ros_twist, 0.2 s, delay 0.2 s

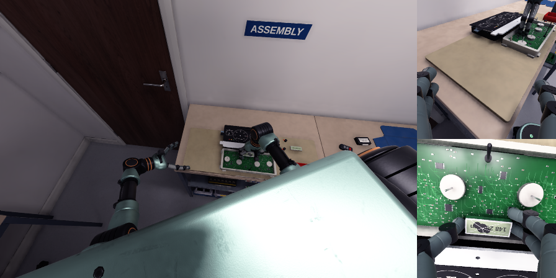R 374 -353 35, 0 0 -100, 32 95 0, 58, tips 0 -37 146, 12 36 147, -12 39 147. L 478 -5 78, 15 -89 -42, -99 -16 0, 126, tips 0 75 145, 12 -74 147, -12 -74 147. Base. Head -20 60. Camera 116 -24 828, 47 -17 -87, -34 -94 0

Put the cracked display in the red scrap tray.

right_twist: {linear: {x: 0.000, y: 0.000, z: 0.000}, angular: {x: 0.00, y: 0.00, z: 0.00}}
right_gripper: {position: 0.009}
right_thumb: {thumb_x: 0.000, thumb_y: 0.070, thumb_z: -0.023}
right_index: {index_x: 0.000, index_y: -0.055, index_z: -0.010}
right_middle: {middle_x: 0.000, middle_y: -0.059, middle_z: -0.016}
left_twist: {linear: {x: 0.000, y: 0.000, z: 0.000}, angular: {x: 0.00, y: 0.00, z: 0.00}}
left_gripper: {position: 0.126}
left_thumb: {thumb_x: 0.000, thumb_y: 0.000, thumb_z: 0.000}
left_index: {index_x: 0.000, index_y: 0.000, index_z: 0.000}
left_middle: {middle_x: 0.000, middle_y: 0.000, middle_z: 0.000}
cmd_vel: {linear: {x: 0.000, y: 0.000}, angular: {z: 0.00}}
head: {pan: 0.00, tilt: 0.00}
